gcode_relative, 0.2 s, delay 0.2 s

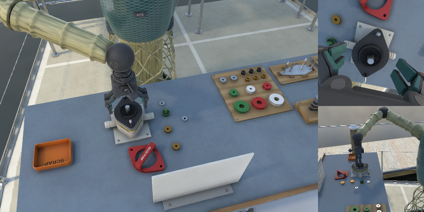R 698 -76 122, 1 -1 -100, 12 -99 1, 112. Base. Camera 1305 -17 879, -62 6 -78, 10 100 0

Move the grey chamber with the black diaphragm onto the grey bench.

G91 G1 X-0.1 Y0.2 Z-1.0 A0.0 B0.1 C0.1 S112.0
